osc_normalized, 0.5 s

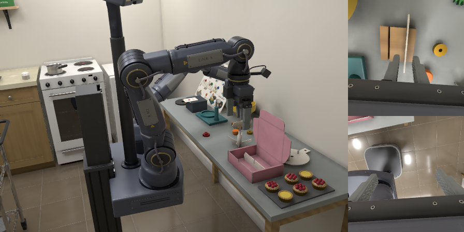R 301 -328 381, 0 0 -100, 0 -100 0, 110. L 641 345 75, 9 0 -100, 9 -100 0, 24. Base. Camera -111 -1188 786, 21 90 -38, 97 -25 -5

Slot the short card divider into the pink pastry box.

[0.000, 0.000, 0.000, 0.000, 0.000, 0.000, -1.00, -0.001, -0.002, -0.176, 0.000, 0.000, 0.000, 0.57, 0.000, 0.000, 0.000]
